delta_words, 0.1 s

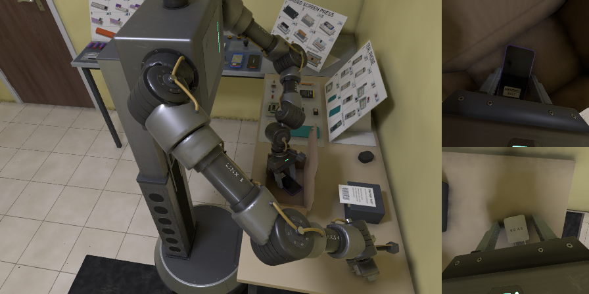R 397 964 372, 40 92 6, 16 0 -99, 69. L 203 963 707, 21 93 -29, -82 1 -58, 58. Base. Camera 981, -4 73 68, 100 5 0

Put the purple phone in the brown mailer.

R away 1 tipaway 0 close 40 L left 1 near 1 open 12 B500500500
